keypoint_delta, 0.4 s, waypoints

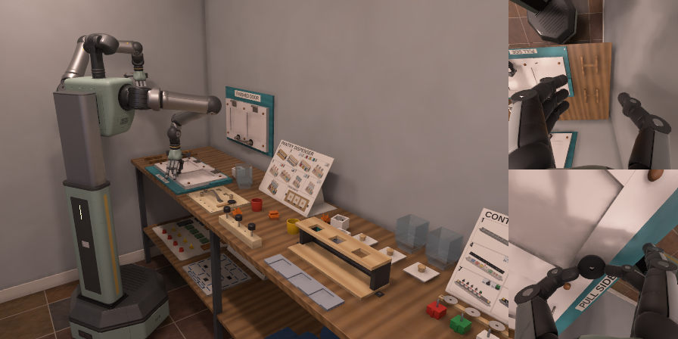R -445 741 2132, 1 100 0, -29 0 -96, 35, tips 0 -29 129, 23 79 145, 0 23 131, -23 87 141. L -732 347 2546, 0 100 -1, -45 1 90, 76, tips 0 48 145, 23 -46 147, 0 -46 146, -23 -46 147. Base. Camera 1619, 0 32 95, 100 0 0

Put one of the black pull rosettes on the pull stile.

R500501499496501486504501513t500507497i500500500m500490496r500501499 L500500500498500504502500496t500500500i500500500m500500500r500500500 B500500500
